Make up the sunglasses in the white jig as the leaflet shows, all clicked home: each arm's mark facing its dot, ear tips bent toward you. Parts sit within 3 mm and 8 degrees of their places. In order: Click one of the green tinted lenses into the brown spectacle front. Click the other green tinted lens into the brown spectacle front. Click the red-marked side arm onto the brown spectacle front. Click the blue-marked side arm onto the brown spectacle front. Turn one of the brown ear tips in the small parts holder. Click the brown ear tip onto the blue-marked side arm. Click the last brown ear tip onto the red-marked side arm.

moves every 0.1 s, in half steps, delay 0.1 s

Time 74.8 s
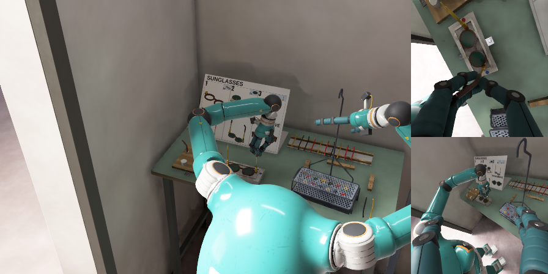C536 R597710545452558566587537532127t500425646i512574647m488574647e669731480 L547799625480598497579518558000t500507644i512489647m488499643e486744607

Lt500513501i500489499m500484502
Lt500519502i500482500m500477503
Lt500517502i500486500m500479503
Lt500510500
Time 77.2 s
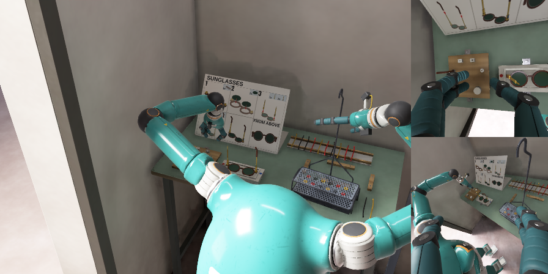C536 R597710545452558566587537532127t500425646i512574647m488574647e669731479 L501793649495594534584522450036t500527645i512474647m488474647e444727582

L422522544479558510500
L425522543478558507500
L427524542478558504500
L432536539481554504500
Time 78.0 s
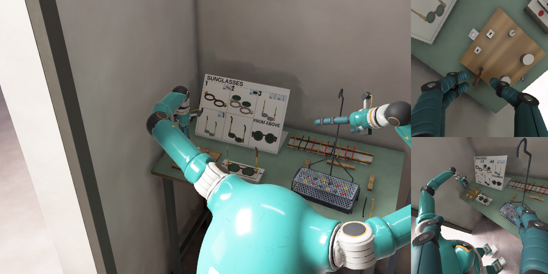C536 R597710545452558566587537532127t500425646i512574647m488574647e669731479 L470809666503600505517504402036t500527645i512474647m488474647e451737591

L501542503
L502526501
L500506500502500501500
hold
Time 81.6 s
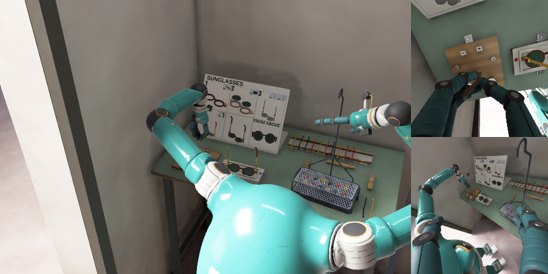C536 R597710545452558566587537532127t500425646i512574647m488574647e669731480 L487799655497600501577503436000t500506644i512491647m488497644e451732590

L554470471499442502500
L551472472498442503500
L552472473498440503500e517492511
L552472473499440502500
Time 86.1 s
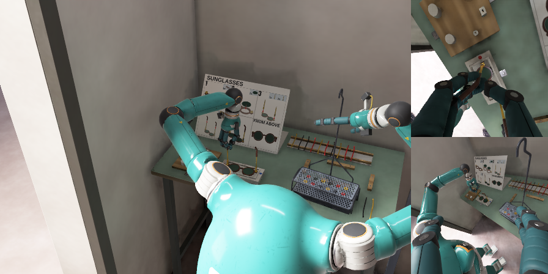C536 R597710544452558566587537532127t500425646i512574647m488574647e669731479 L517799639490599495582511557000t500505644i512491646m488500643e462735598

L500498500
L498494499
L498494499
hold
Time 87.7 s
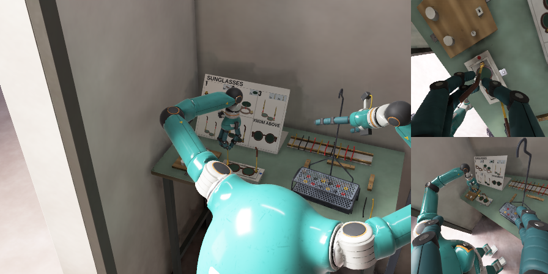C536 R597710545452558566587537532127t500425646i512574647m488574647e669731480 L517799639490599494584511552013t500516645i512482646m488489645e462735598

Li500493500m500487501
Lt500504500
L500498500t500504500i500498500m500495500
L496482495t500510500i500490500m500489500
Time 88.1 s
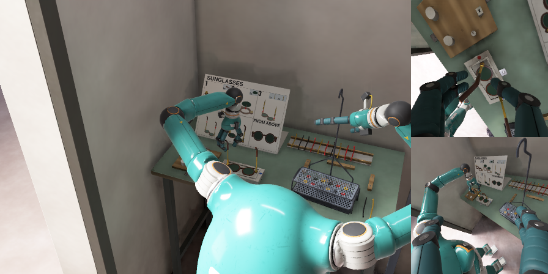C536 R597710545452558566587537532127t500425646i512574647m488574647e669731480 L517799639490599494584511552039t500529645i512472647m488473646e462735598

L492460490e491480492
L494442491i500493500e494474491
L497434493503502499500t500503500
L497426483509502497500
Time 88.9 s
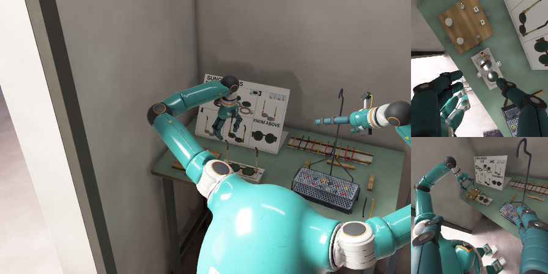C536 R597710545452558566587537532127t500425646i512574647m488574647e669731480 L515776631495600508585500553060t500539645i512462647m488462646e452726589

L488456419542500488500
L491468438532500488500
L494478459522502493500
L498490482509502497500
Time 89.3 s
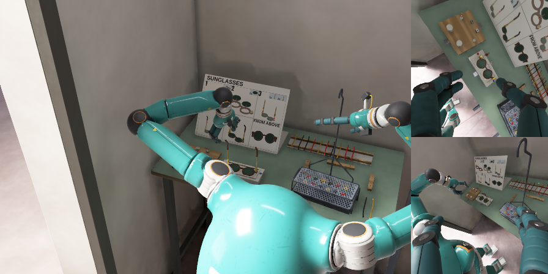C536 R597710544452558566587537532127t500425646i512574647m488574647e669731480 L512766614506592539584474547060t500539645i512462647m488462646e438721571

hold
L500500500
hold
hold
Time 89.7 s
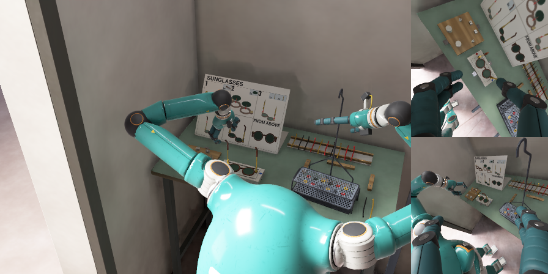C536 R597710545452558566587537532127t500425646i512574647m488574647e669731480 L512765613507591542584473546060t500539645i512462647m488462646e436720568

hold
hold
hold
hold
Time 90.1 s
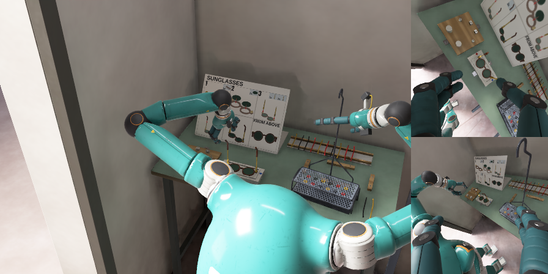C536 R597710545452558566587537532127t500425646i512574647m488574647e669731480 L512765613507591542584473546060t500539645i512462647m488462646e436720568

hold
hold
hold
hold
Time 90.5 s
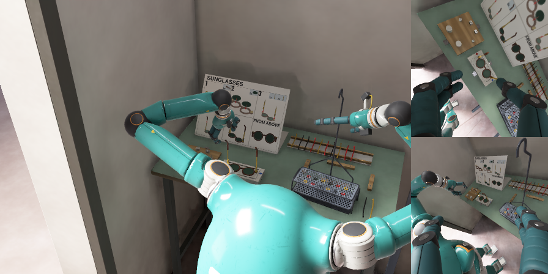C536 R597710545452558566587537532127t500425646i512574647m488574647e669731480 L512765613507591542584473546060t500539645i512462647m488462646e436720568

done
